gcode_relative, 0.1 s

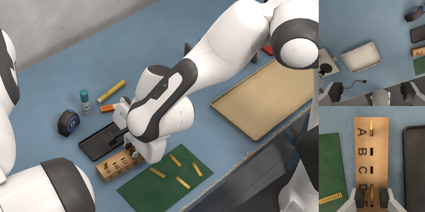R 444 -21 54, 1 35 -94, 100 -2 0, 21. L 593 316 337, 7 -8 -99, -26 -96 6, 80. Camera -223 382 1138, 52 -39 -76, -59 -81 1

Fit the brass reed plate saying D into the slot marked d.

T1 G91 G1 X0.0 Y-5.6 Z17.6 A0.0 B0.0 C0.0 S61.3
T2 G91 G1 X0.0 Y0.1 Z0.0
